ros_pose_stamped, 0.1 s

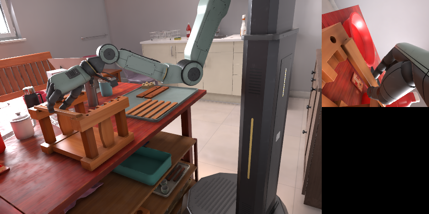R 376 627 211, 53 30 -79, -17 95 25, 10, tips 18 36 148, 21 77 150, 8 53 80, -13 50 71. Base. Camera -407 902 469, 65 -66 -36, -73 -68 -9
pose: {position: {x: 0.3758, y: 0.6268, z: 0.2112}, orientation: {x: -0.046, y: 0.945, z: 0.147, w: 0.290}}
gripper: {position: 0.0100}
thumb: {thumb_x: 0.0177, thumb_y: 0.0358, thumb_z: 0.1484}
index: {index_x: 0.0212, index_y: 0.0771, index_z: 0.1497}
middle: {middle_x: 0.0084, middle_y: 0.0527, middle_z: 0.0803}
ring: {ring_x: -0.0133, ring_y: 0.0496, ring_z: 0.0714}
base: {forward: 0.0000, left: 0.0000, turn_left: 0.000}

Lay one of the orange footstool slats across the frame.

pose: {position: {x: 0.3769, y: 0.6237, z: 0.2100}, orientation: {x: -0.047, y: 0.945, z: 0.144, w: 0.289}}
gripper: {position: 0.0000}
thumb: {thumb_x: 0.0183, thumb_y: 0.0398, thumb_z: 0.1475}
index: {index_x: 0.0216, index_y: 0.0735, index_z: 0.1489}
middle: {middle_x: 0.0083, middle_y: 0.0528, middle_z: 0.0801}
ring: {ring_x: -0.0134, ring_y: 0.0501, ring_z: 0.0710}
base: {forward: -0.0002, left: 0.0000, turn_left: 0.000}
